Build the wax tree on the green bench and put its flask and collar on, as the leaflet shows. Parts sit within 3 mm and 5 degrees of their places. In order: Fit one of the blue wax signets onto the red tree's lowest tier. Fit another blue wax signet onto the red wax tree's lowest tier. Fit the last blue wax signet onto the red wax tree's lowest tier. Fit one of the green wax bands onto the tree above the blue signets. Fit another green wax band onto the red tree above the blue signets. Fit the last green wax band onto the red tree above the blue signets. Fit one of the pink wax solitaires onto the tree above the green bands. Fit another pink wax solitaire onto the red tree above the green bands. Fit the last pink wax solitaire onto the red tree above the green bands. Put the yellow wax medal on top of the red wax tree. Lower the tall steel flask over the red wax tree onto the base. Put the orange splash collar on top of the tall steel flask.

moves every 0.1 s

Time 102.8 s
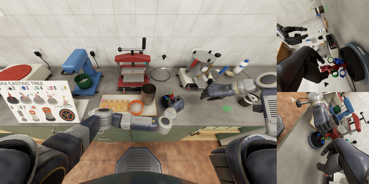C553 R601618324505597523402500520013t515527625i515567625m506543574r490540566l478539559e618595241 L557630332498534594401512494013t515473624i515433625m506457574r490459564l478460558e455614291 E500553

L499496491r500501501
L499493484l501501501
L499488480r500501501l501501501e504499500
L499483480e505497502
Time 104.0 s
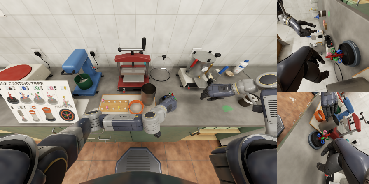C553 R601618324505597523402500520013t515527625i515567625m506543574r490540566l478539559e618595241 L538621323499558581401510491012t515473624i515434625m506457574r490460566l479461560e439617289 E500553

L449503503480500500500e457500488
L445504503480500500500e454498485
L442505502482500500500e453496480
L441506502485500500500e452494475
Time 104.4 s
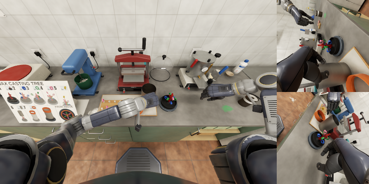C553 R601618324504597523402500520013t515527625i515567625m506543574r490540566l478539559e618596241 L514623324500579561401508489012t515473624i515434625m506457574r490460566l479461560e419616281 E500553

L440506503489500500500
L440507503491499500500
L440507502493499500500
L439507502493500501500
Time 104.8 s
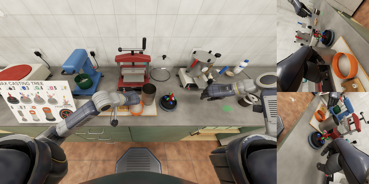C553 R602618324505597523402500520013t515527625i515567625m506543574r490540566l478539559e618595241 L488626324500587550401508487012t515473624i515434625m506457574r490460566l479461560e400613264 E500553

L439507502493500501500
L440507503493500500500
L445507502494500500500
L450506502494500500500
